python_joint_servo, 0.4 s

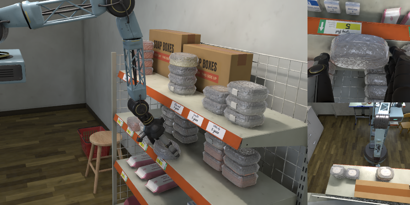R joints 10 72 4 102 -7 -28 -95, 797 -71 41, 57 1 -82, -3 100 0, 152, tips 0 -92 176, 30 90 178, 0 90 178, -30 90 178. Torso joints 827. Camera 121 -1292 690, 42 86 -29, 90 -43 3
arm.servo_j([0.183, 1.256, 0.063, 1.774, -0.122, -0.493, -1.654])
arm.gripper.move(0.152)
arm.move_thumb(0.000, -0.092, 0.176)
arm.move_index(0.030, 0.090, 0.178)
arm.move_middle(0.000, 0.090, 0.178)
arm.move_ring(-0.030, 0.090, 0.178)
torso.move(0.827)

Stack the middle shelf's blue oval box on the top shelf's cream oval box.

arm.servo_j([0.182, 1.261, 0.063, 1.764, -0.122, -0.491, -1.652])
arm.move_thumb(0.000, -0.089, 0.176)
arm.move_index(0.030, 0.087, 0.178)
arm.move_middle(0.000, 0.087, 0.178)
arm.move_ring(-0.030, 0.087, 0.178)
